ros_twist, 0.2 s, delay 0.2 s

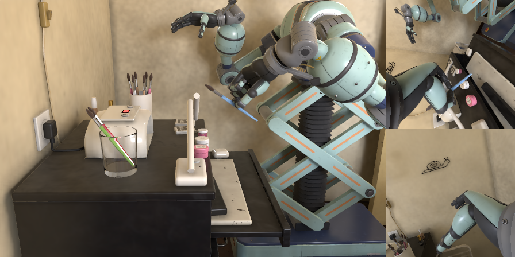R 512 -25 378, 52 67 -53, 85 -42 30, 96, tips 15 -12 123, 21 106 124, 4 106 125, -13 107 122. L 403 555 226, 66 10 -75, -11 99 4, 0, tips 17 -36 106, 19 -56 108, 7 -44 66, -10 -42 59. Camera 509 1413 439, -1 -96 -29, -100 1 0

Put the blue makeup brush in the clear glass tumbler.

right_twist: {linear: {x: 0.000, y: 0.000, z: 0.000}, angular: {x: 0.00, y: 0.00, z: 0.00}}
right_gripper: {position: 0.096}
right_thumb: {thumb_x: 0.000, thumb_y: 0.000, thumb_z: 0.000}
right_index: {index_x: 0.000, index_y: 0.000, index_z: 0.000}
right_middle: {middle_x: 0.000, middle_y: 0.000, middle_z: 0.000}
right_ring: {ring_x: 0.000, ring_y: 0.000, ring_z: 0.000}
left_twist: {linear: {x: 0.178, y: 0.109, z: 0.098}, angular: {x: 0.04, y: -0.29, z: 0.14}}
left_gripper: {position: 0.000}
left_thumb: {thumb_x: 0.000, thumb_y: -0.005, thumb_z: -0.005}
left_index: {index_x: 0.000, index_y: 0.000, index_z: -0.005}
left_middle: {middle_x: 0.000, middle_y: 0.000, middle_z: 0.000}
left_ring: {ring_x: 0.000, ring_y: 0.002, ring_z: -0.006}
